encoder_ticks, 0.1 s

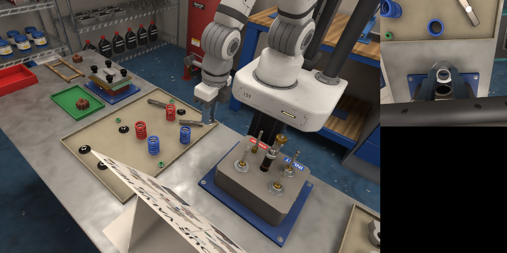R joints 8 17 137 -1 26 80, 407 -50 148, 0 -1 -100, -100 -5 0, 23. Torso joints 544. Base. Camera 841 207 570, -59 -44 -68, -64 77 6
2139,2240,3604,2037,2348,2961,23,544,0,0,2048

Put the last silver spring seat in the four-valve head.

2033,2186,3622,2049,2387,3068,0,544,0,0,2048
